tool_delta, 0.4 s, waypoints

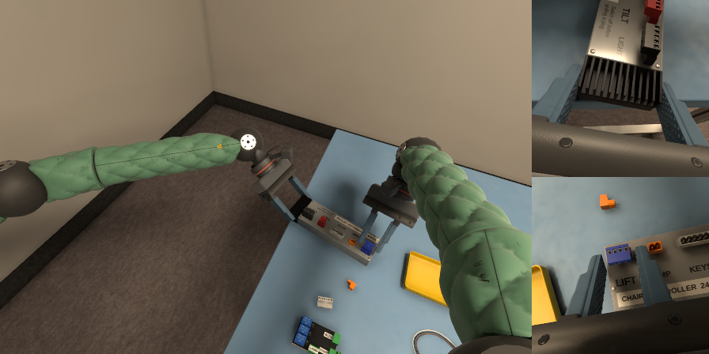R 249 584 333, -38 76 -52, -80 0 60, 30. L 98 618 454, 65 57 -50, -60 0 -80, 70. Camera 637, 2 74 67, 100 -2 0

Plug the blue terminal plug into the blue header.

R514500494500500500497 L500500500500500500490
